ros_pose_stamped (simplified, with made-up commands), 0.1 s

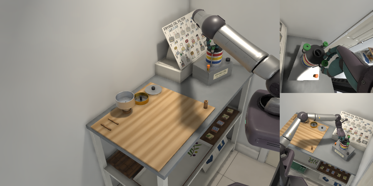R 407 -536 1111, 0 1 -100, -80 -60 -1, 31, tips 15 24 124, 24 70 125, 6 70 125, -10 40 65, -21 39 59. Base. Camera 198 854 1769, 39 -71 -59, -90 -42 -8
pose: {position: {x: 0.4071, y: -0.5363, z: 1.1109}, orientation: {x: -0.894, y: 0.448, z: 0.001, w: 0.004}}
gripper: {position: 0.0308}
thumb: {thumb_x: 0.0151, thumb_y: 0.0238, thumb_z: 0.1242}
index: {index_x: 0.0240, index_y: 0.0696, index_z: 0.1251}
middle: {middle_x: 0.0061, middle_y: 0.0696, middle_z: 0.1250}
ring: {ring_x: -0.0095, ring_y: 0.0397, ring_z: 0.0655}
little: {little_x: -0.0213, little_y: 0.0387, little_z: 0.0589}
base: {forward: 0.0000, left: 0.0000, turn_left: 0.000}

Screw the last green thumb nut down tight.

pose: {position: {x: 0.4062, y: -0.5345, z: 1.1112}, orientation: {x: -0.984, y: 0.180, z: 0.000, w: 0.001}}
thumb: {thumb_x: 0.0152, thumb_y: 0.0232, thumb_z: 0.1246}
index: {index_x: 0.0239, index_y: 0.0695, index_z: 0.1252}
middle: {middle_x: 0.0067, middle_y: 0.0692, middle_z: 0.1249}
ring: {ring_x: -0.0096, ring_y: 0.0405, ring_z: 0.0655}
little: {little_x: -0.0211, little_y: 0.0386, little_z: 0.0587}
base: {forward: 0.0000, left: 0.0001, turn_left: 0.000}
